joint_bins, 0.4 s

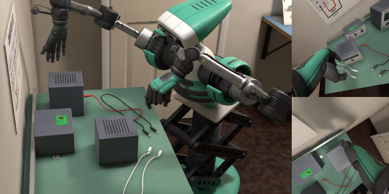R joints 146 45 -99 68 -73 108 -60, 619 -268 1035, 14 63 -77, -1 -77 -64, 29, tips 56 104 74, 27 143 97, 4 153 102, -17 144 98, -40 122 85. L joints 140 71 -82 126 96 -82 44, 477 182 985, -1 -5 -100, -96 28 -1, 29, tips 15 -16 125, 15 -76 126, 6 -43 75, -10 -40 67, -21 -39 60. Torso joints 89. Base. Camera 1312 1096 1710, -57 -66 -49, -78 63 5

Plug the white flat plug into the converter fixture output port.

112 127 150 132 153 110 89 78 128 128 128 128 128 128 128 128 128 128 128 128 128 128 128 102 146 123 133 134 163 78 33 128 121 128 128 134 128 128 128 128 128 128 128 128 128 128 128 128 128 128
